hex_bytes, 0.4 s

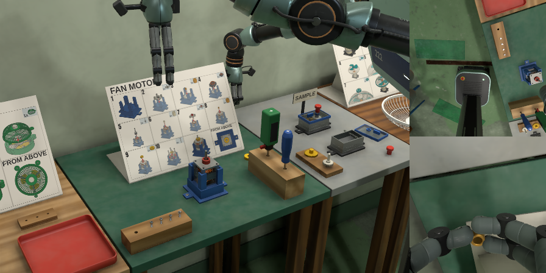R 100 871 1779, -6 100 -5, 41 -2 -91, 3, tips 0 -13 130, 12 3 128, -12 12 132. L -87 419 1039, 0 100 1, -20 -1 98, 126, tips 0 75 145, 12 -74 147, -12 -74 147. Base. Camera 964, 1 49 87, 100 -1 0

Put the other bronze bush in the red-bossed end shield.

9419EC8EC7E086FA9FFFF8008008008008008008008008007FC8017FC800800800000800800800800800800800800800800800800
